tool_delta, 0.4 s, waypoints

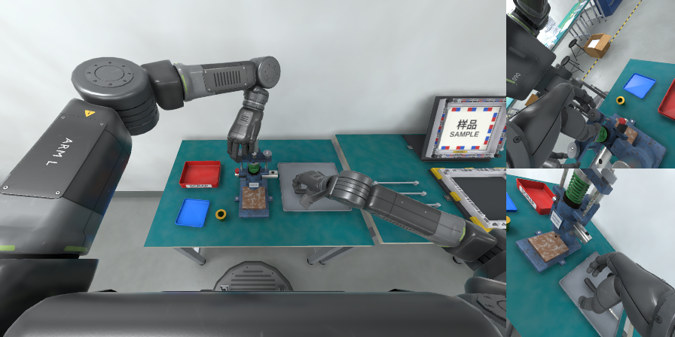R 173 532 292, 0 100 0, -35 0 94, 50, tips 15 14 124, 23 79 125, 6 79 125, -10 40 66, -21 39 59. L -38 384 359, 0 100 0, 45 0 89, 31, tips 15 -24 125, 23 -69 126, 6 -70 125, -10 -40 66, -21 -39 60. Base. Head 0 52. Camera 1443, 0 79 61, 100 0 0

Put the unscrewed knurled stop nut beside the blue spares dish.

R501500500500500500501t500500500i500500500m500500500r500500500l501500499 L502500500501501529499m499500500r500500500l500500499 B500500500
